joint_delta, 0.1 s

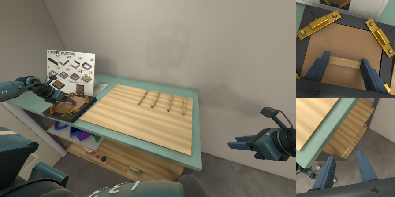R joints 51 73 -54 129 -101 63 5, 414 -217 87, 36 40 -85, 73 -68 -1, 40. L joints 85 97 -97 80 -78 50 -16, 412 646 51, 49 2 -87, 7 -100 1, 59. Torso joints 381. Base. Camera 111 29 461, 74 26 -62, 33 -94 0

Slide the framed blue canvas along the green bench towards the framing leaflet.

L499499500498502499499515 B500500500
